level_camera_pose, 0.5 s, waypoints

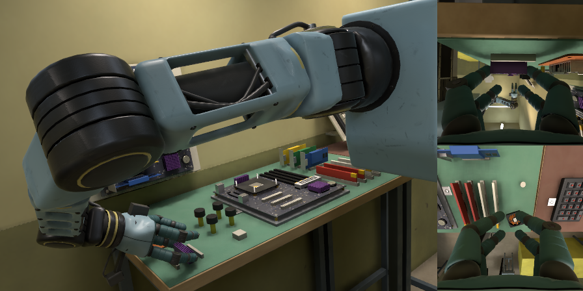R 404 224 1026, 0 100 0, 82 0 57, 16, tips 19 -16 131, 19 16 131, -19 16 131, -19 -17 131. L -102 312 612, 72 48 50, -58 0 82, 51, tips 19 32 131, 19 -36 131, -19 -22 130, -19 22 130. Base. Camera 350, -2 22 98, 99 11 0
R601556506500600500582500557016t500500500i500500500m500500500r500500500 L474578403572548550442500582051t500500500i500500500m500500500r500500500 B500500500

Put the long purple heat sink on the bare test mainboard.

R601556507500600500582500557016i500501500r500501500 L475579403571549550442500582036t500496500i500505500m500493501r500507501 B499500500
